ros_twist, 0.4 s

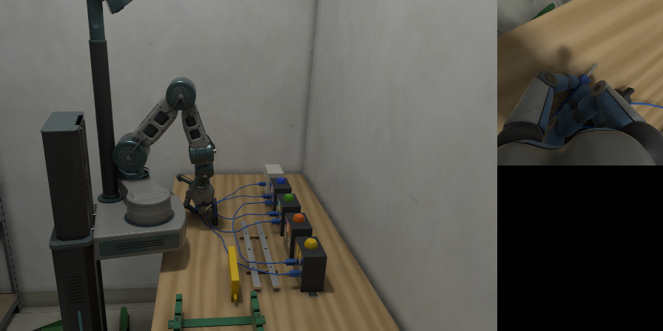R 264 280 21, 0 49 -87, 99 10 5, 10, tips 0 -17 158, -23 0 98, 0 12 157, 10 0 138. Base. Camera 7 -1229 770, 28 90 -34, 96 -28 4

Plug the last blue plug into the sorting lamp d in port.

twist: {linear: {x: 0.016, y: -0.032, z: 0.092}, angular: {x: -0.01, y: 0.01, z: -0.11}}
gripper: {position: 0.000}
thumb: {thumb_x: 0.000, thumb_y: 0.000, thumb_z: 0.000}
index: {index_x: 0.000, index_y: 0.000, index_z: 0.000}
middle: {middle_x: 0.000, middle_y: 0.000, middle_z: 0.000}
ring: {ring_x: 0.000, ring_y: 0.000, ring_z: 0.000}
cmd_vel: {linear: {x: 0.000, y: 0.000}, angular: {z: 0.000}}
